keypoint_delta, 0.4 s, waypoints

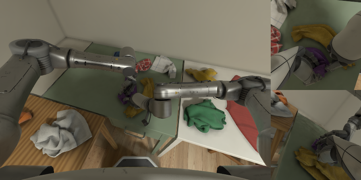R -10 607 327, -17 97 17, -68 -24 69, 0, tips 27 86 102, 31 119 131, 5 43 70, -11 41 64. L -69 569 397, -52 74 -42, -57 -67 -48, 29, tips 15 -28 134, 25 -73 135, 6 -74 135, -12 -72 131. Base. Head 0 53. Camera 1390, 0 80 59, 100 0 0

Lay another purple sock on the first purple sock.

R500500500500501500500501500t500500501i500498501m500500499r500500500 L500497502498497498503503503t500500500i500498500m500501500r500499500 B500500500 E500500
